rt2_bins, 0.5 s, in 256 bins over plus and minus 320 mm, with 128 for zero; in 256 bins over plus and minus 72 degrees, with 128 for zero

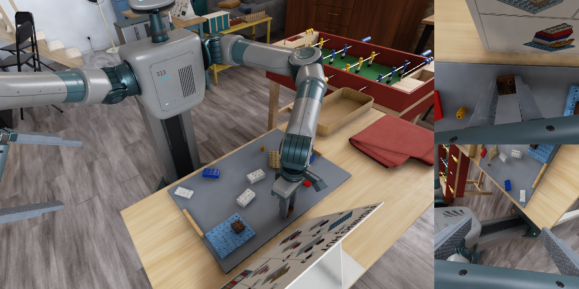R 510 -443 386, -33 66 -68, 23 -64 -74, 128. L 701 42 38, 0 0 -100, 18 -98 0, 30. Camera 989 -353 732, -66 38 -65, 57 82 -10

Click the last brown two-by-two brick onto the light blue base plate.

0 128 128 128 128 128 128 0 118 87 141 128 127 191 218
